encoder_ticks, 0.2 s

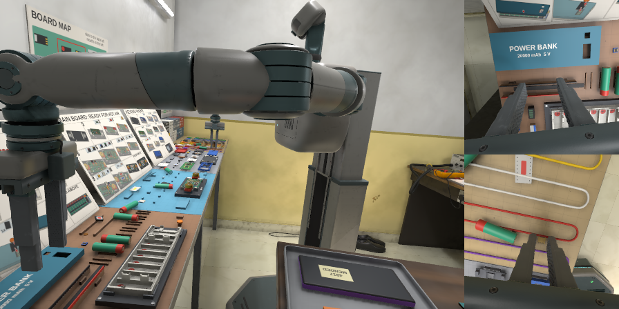R joints 90 108 -106 91 -90 74 83, 271 -786 24, 0 0 -100, -98 19 0, 19. L joints 89 47 -93 60 -89 86 4, 726 481 97, 0 0 -100, -17 -99 0, 50. Torso joints 721. Base. Camera 533 894 352, -22 -95 -21, -97 21 7
3078,3277,839,3078,1022,2887,2998,19,3057,2578,994,2731,1034,3028,2089,50,721,0,0,2048

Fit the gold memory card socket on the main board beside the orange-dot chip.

3075,3275,826,3077,1024,2871,3000,19,3057,2578,994,2731,1034,3028,2089,50,721,0,0,2048
